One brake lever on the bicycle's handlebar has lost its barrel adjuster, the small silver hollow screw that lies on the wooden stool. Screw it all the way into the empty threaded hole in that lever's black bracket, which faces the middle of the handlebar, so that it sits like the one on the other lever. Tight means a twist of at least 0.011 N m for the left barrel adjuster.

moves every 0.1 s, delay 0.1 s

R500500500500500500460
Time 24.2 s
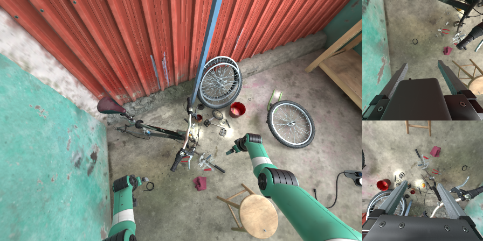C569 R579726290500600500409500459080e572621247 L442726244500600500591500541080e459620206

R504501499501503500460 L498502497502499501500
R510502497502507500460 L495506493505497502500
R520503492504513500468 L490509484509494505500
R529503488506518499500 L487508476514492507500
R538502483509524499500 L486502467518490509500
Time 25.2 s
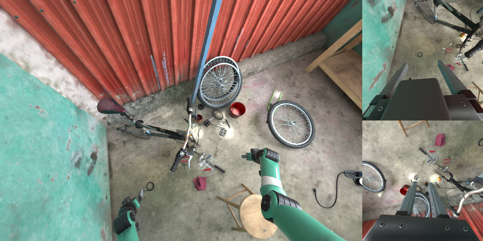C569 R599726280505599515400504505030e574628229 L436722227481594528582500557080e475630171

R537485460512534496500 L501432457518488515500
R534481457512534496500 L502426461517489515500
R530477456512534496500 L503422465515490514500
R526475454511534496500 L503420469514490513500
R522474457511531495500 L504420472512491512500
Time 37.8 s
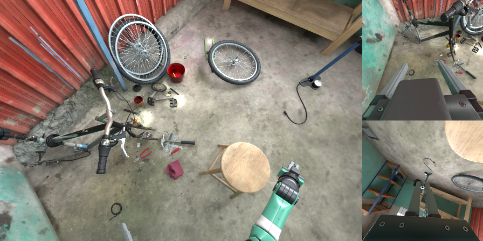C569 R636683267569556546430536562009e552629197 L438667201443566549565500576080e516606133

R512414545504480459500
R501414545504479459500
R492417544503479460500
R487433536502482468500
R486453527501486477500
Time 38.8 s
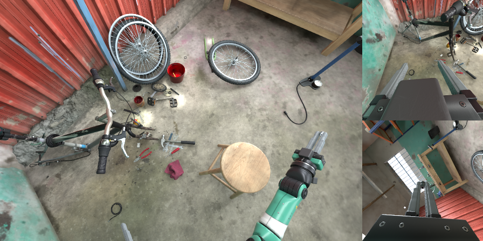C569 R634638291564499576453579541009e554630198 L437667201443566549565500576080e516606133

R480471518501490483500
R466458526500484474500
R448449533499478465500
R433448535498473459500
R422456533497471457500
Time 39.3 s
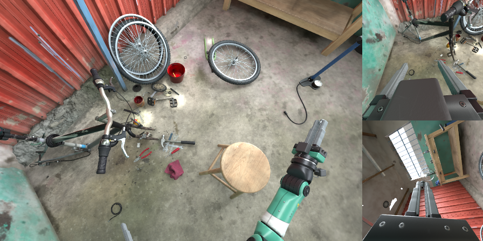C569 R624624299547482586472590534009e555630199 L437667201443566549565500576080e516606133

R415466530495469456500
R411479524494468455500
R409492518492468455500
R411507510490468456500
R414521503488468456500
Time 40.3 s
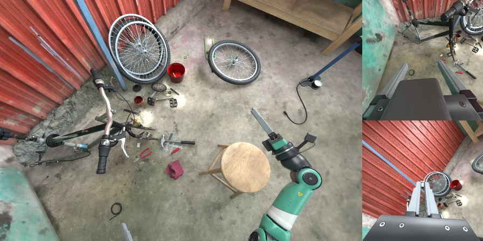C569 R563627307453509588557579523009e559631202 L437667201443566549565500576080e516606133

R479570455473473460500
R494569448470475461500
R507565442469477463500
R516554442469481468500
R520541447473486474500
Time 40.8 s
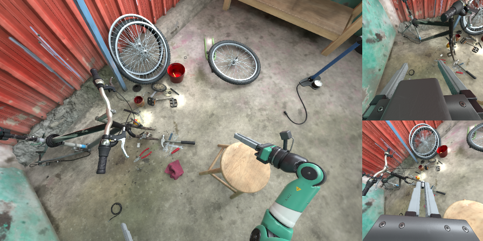C569 R557653289446562557583550524009e561631204 L437667201443566549565500576080e516606133

R517526461479491482500
R511515476487495489500
hold
hold
hold
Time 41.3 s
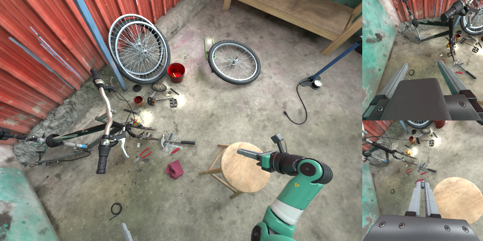C569 R562661277456583535590538523009e563632206 L437667201443566549565500576080e516606133

hold
L500501500
R500505500e500506500 L500506500e500506500
R500514500e500515500 L500514500e500515500
R500523500e500524500 L500522500e500523500
R500526500e500528500 L500526500e500527499
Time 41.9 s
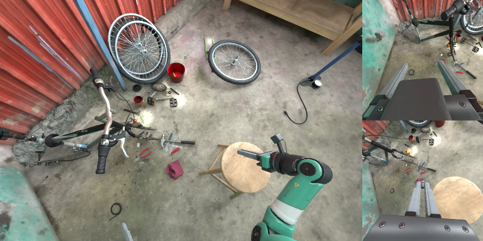C569 R562662277457583535590537523009e563631206 L437668201443566549565500576080e516606133

R500523500e500524500 L500523500e500524499
R500515500e500516500 L500516500e500516500
hold
L500503500
hold
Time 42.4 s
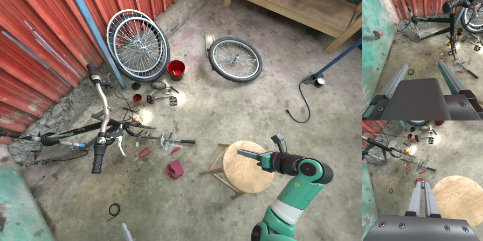C569 R562660278457583535590537523009e563630208 L438665202443566549565500576080e517605134

hold
B501500500
B504502501
B510506503
B517510506
B525514508
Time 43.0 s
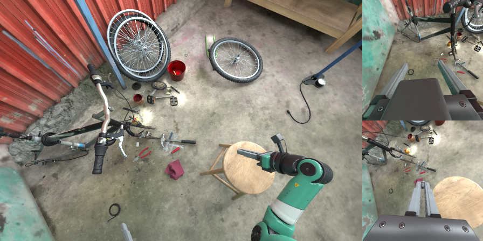C569 R562660278456583535590537523009e563630208 L437665202443566548565500576080e517605134

B533518511
B540522513
B545525515
B550528516
B555531517
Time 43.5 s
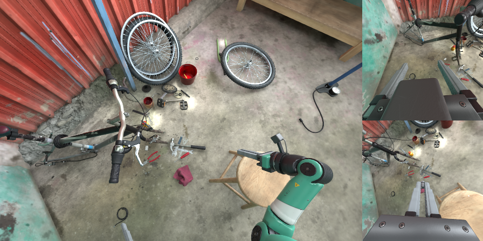C568 R564659280457583535590538523009e567629208 L439664204443566549565500576080e520604134

B560534519
B563536520
B565537521
B567538522
B567538522
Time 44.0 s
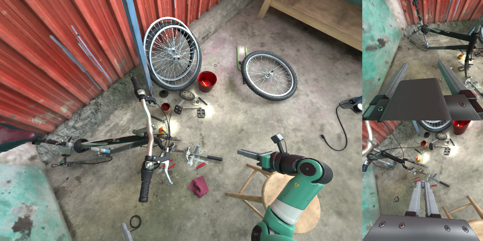C569 R560662278456583535590537523009e564632205 L436668201442566548564500577080e518607131

B567538522
B566538521
B564537521
B561535520
B558532519
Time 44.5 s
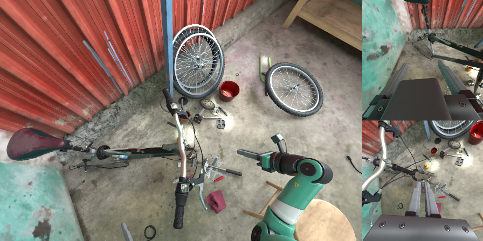C568 R562656280456583534589538525009e567626207 L439661201442566548563500577080e522601132

B554530517
B548527515
B542524514
B536520512
B530516510
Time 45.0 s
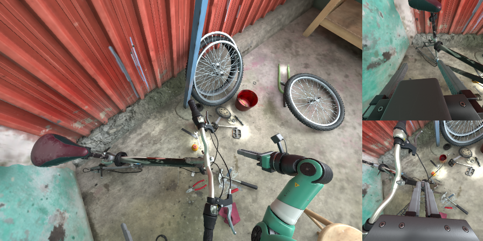C569 R561659280456583535590538524009e565629208 L438665203442566548564500577080e519604134

B522512507
B515508504
hold
hold
hold
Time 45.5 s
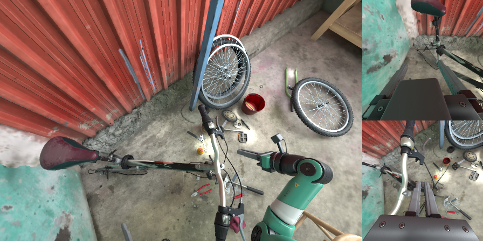C568 R561659276456583535590538523009e563629206 L437664200442566548565500576080e517604132

hold
hold
hold
hold
R495504505504501500500
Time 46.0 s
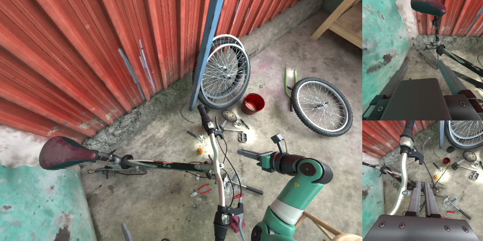C568 R562659276456583535590538523009e563629206 L437664200442566548564500576080e516604132

R488509512509501500500
R481516517514502499500
R478520519519503497500
R479521517521504495500
R481520514523505494500
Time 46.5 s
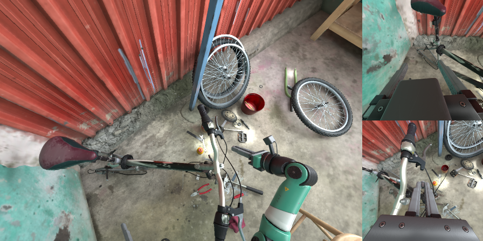C568 R555664282459577549591532527009e559628197 L437664200442566548564500576080e516604132

R485518509523505493500
R489516507523504491500
R492513505522503490500
R495510506521503490500
R497507506519502491500
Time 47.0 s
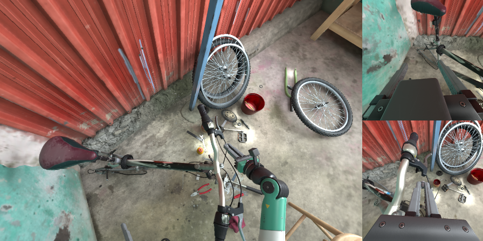C568 R551670285468564570595516529009e559624184 L437664200442566548564500576080e516604132

R498505505516501492500
R499503504512501494500
R500502503509501495500
hold
hold
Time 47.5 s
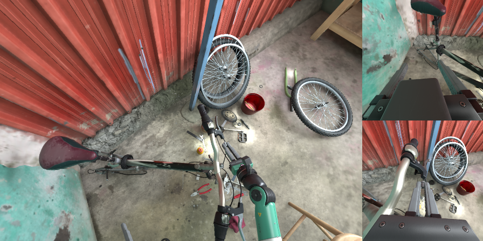C568 R550672287475553581596501529009e563622178 L437664200442566548564500576080e516604132

hold
R500500500501500500500
hold
hold
R500500500
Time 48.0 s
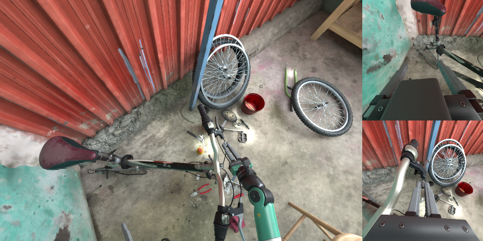C568 R550672287476552582596500528009e564622178 L437664200442566548564500576080e516604132

hold
R499501502
R498501504
R498502506
R498501506
R498501505
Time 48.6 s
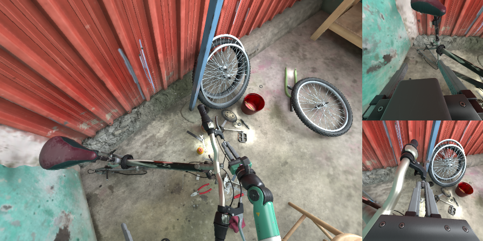C568 R550672288476552582596500528009e564622178 L437664200442566548565500576080e516604132

R498500505
R499500504
R499500504
R499500504
R499501503
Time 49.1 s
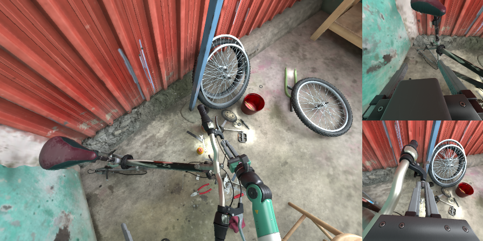C568 R549672290476552582596500528009e565623180 L437664200442566548564500576080e516604132

R499501502
R499501502500500500500
hold
hold
hold
R499501501498501505500
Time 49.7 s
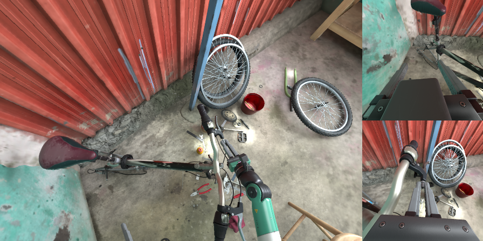C568 R549672290475551582596500529009e565623181 L437664200443566548564500576080e516604132

R499501501496501512500
R499501501493502521500
R499501501491503529500
R499501501489504535500
R498500501488504540500
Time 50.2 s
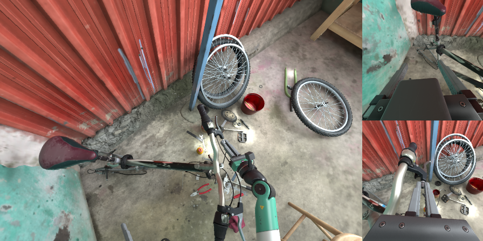C568 R549672290466551579594522526009e560624183 L437664200442566548564500576080e516604132

R498500501487504543500
R498500501487505545500
R498500501486505545500
R498499501486505545500
R498499501486504545500
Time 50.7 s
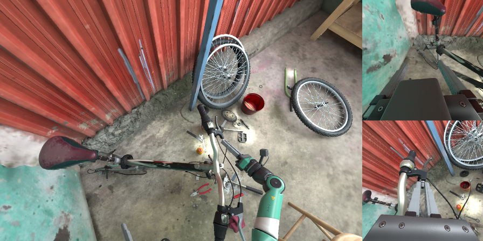C568 R549672290444537574568572514009e556627194 L437664200443566548565500576080e516604132

R498499501486504545500
R498499501486504544500
R499499501487504543500
R499499501488504540500
R499499501489503536500
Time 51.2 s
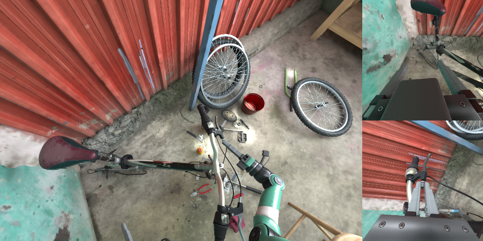C568 R549672290433514573517599497009e560629204 L437664200443566548565500576080e516604132

R499499501491503529500
R499499500493502521500
R499499499496501513500
R500499497
hold
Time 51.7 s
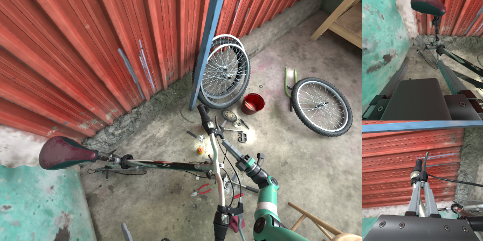C568 R549672290433500574484598486009e565629210 L437664200443566548565500576080e516604132

hold
hold
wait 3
R499500500
R499500502500500500515
hold
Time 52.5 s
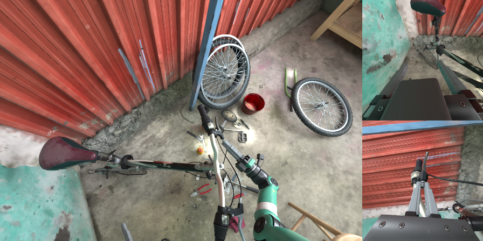C568 R549672290433499574483598486009e565629211 L437664200442566548564500576080e516604132

hold
hold
hold
hold
R500500500501500497500
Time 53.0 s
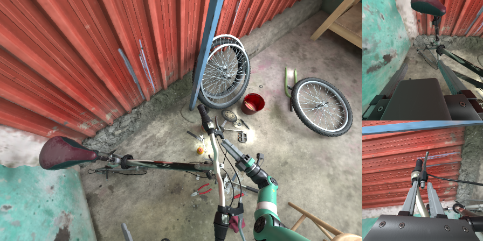C568 R549671290433499574483598486024e566629211 L437664200442566548565500576080e516604132

R500501500505498482500
R500501500511496464500
R500501500517495444500
R501502500521494431500
R501502500523493424500
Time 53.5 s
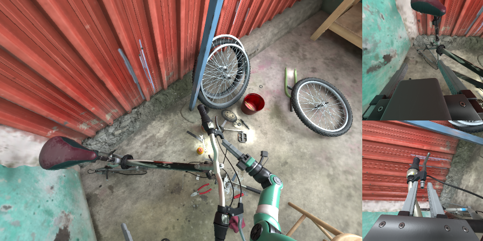C568 R548672290434520572529596500024e560629203 L437664200442566548564500576080e516604132

R502501500524493422500
R503499500523493423500
R504498500522493427500
R504495501519494440500
R504494502516495454483
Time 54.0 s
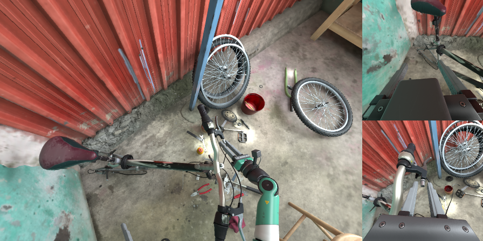C568 R549674290461551577591534523024e557625187 L437664200442566548564500576080e516604132

R502493502512497472500
hold
hold
R499499502500500501500
R499500501495502515497
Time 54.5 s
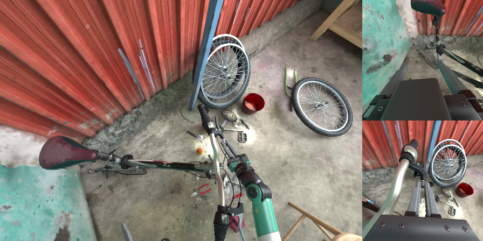C568 R549673290476552582596500529010e565623181 L437664200443566548565500576080e516604132

R499500501491503530497
R498500501486505548497
R498499501482506563497
R497499501479507573497
R498498501477508578497
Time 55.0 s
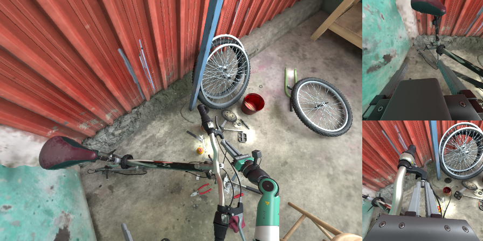C568 R549673290451544575580557519010e556626191 L437664200442566548564500576080e516604132

R498497501477508578497
R499497501477508576497
R500498501479507566500
R500498501483505553514
R501499501488504535500
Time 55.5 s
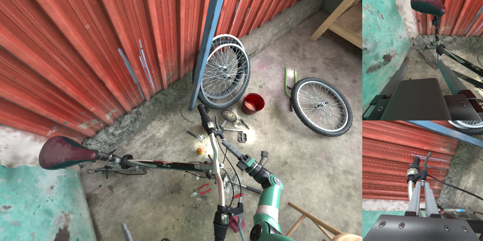C568 R548672290432509573506600494010e562629206 L437664200443566548565500576080e516604132

R501499501493502520500
hold
R500500500
R499501500503499489500
R499501500508497471500
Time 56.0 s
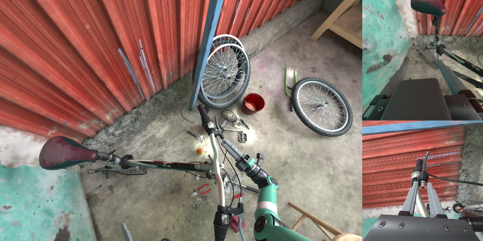C568 R549671290433498574483598486024e566629211 L437664200442566548565500576080e516604132

R499502500514496451500
R500502500519494435500
R501502500522494426500
R502501500524493422500
R503500500524493422500
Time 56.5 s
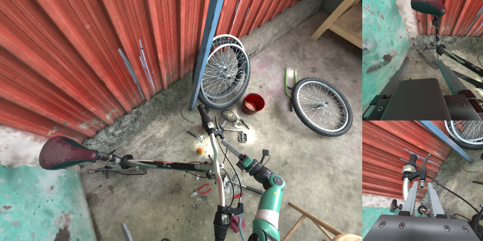C568 R548673290438530573550587506024e559628201 L437664200442566548564500576080e516604132

R504499500523493424500
R504497501521493434500
R504494501517495448484
R503493502513496466500
R501494502508498481500
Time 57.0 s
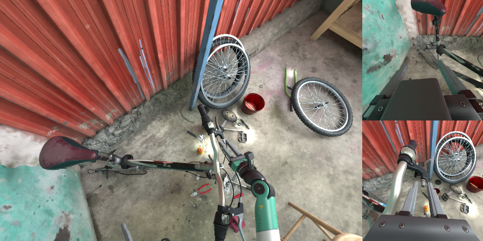C568 R549673290471553580595512527021e561624183 L437664200442566548564500576080e516604132

hold
hold
R499499501498501509500
R499500501493503524497
R498500501488504541497
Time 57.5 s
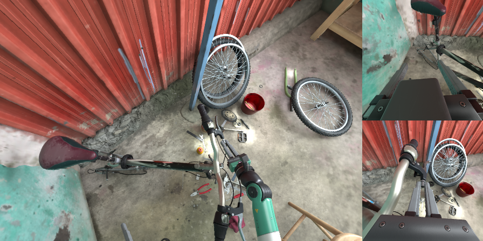C568 R549673290474552581596503528010e565623181 L437664200443566548565500576080e516604132

R498500501483506557497
R498499501480507569500
R498498501478508576500
R498497501477508579500
R499497501477508577500
